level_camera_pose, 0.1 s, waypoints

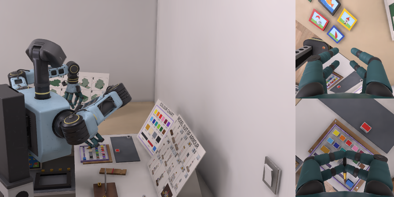R -249 880 1909, 28 90 33, 77 -1 -64, 0, tips 19 -6 108, 19 7 108, -19 8 109, -19 -8 109. L -408 766 2207, 0 100 0, 63 0 78, 27, tips 19 22 131, 19 -22 131, -19 -21 131, -19 21 131. Base. Camera 931, 1 31 95, 100 -2 0
R438720727528590533577499436000t500500500i500500500m500500500r500500500 L398691802500600500563500578027t500500500i500500500m500500500r500500500 B500500500

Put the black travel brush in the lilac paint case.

R431720734516589542593500464000i500499499m500499499r500501499 Li500501500m500500499
